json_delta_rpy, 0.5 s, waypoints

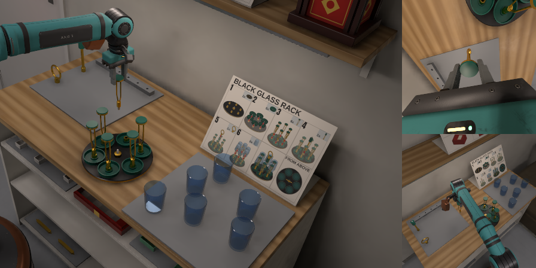R 678 -313 193, 0 1 -100, -96 30 0, 39. Base. Camera -449 -1083 1064, 73 27 -63, 43 -90 11

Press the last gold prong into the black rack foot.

{"arm": {"position": {"x": -97.2, "y": -93.1, "z": -3.6}, "rotation": {"roll": -0.6, "pitch": 0.0, "yaw": -0.9}, "grip": 0.26}, "base": {"forward": 0.4, "left": 0.8, "turn_left": 0.0}}
